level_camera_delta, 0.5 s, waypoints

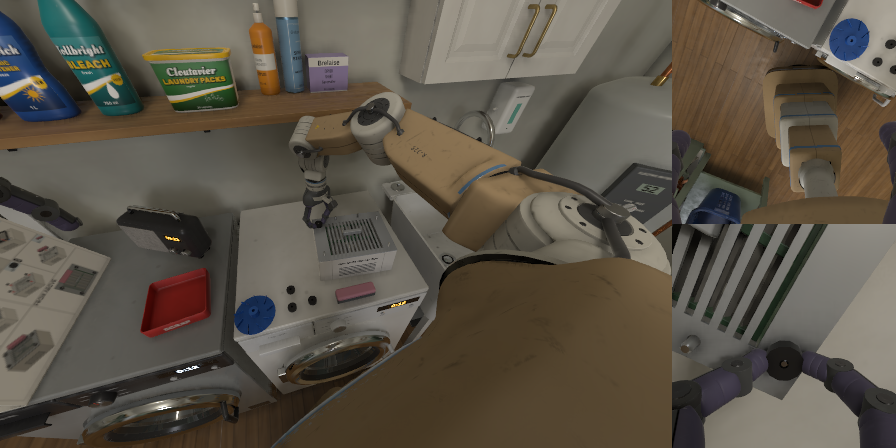R -57 521 540, -1 100 0, -79 -1 -62, 18, tips 0 -18 146, 0 17 146. L -338 161 119, 0 100 0, 71 0 71, 126, tips 0 75 146, 0 -74 147. Base. Head -45 44. Camera 646, 0 70 72, 100 0 0

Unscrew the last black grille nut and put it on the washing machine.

R500499500501364500485t500528485i500461476 L500500500500500500500 B500500500
